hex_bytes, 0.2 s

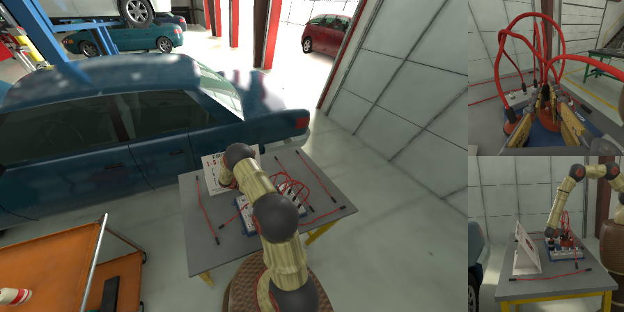R 212 844 505, 95 27 -16, -16 1 -99, 17. Base. Camera 1010, 0 71 70, 100 0 0

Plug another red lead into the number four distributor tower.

72E7FC8257FB80E7F7FF0800800800
